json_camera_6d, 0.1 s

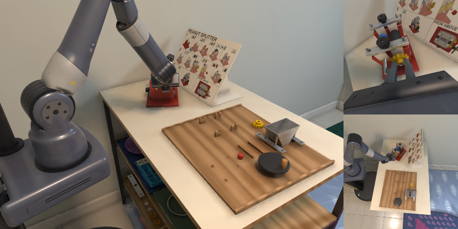R -24 -125 1136, 2 13 99, 100 -5 -1, 21. Base. Camera 1423, -3 -86 -51
{"arm": {"position": [-0.024, -0.125, 1.136], "rotation": [-0.044, -0.990, 0.131, 0.999, -0.045, -0.009], "gripper": 0.021}, "base": [0.000, 0.000, 0.000]}

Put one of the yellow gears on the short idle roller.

{"arm": {"position": [-0.025, -0.129, 1.142], "rotation": [-0.044, -0.991, 0.130, 0.999, -0.045, -0.009], "gripper": 0.000}, "base": [0.000, 0.000, 0.000]}
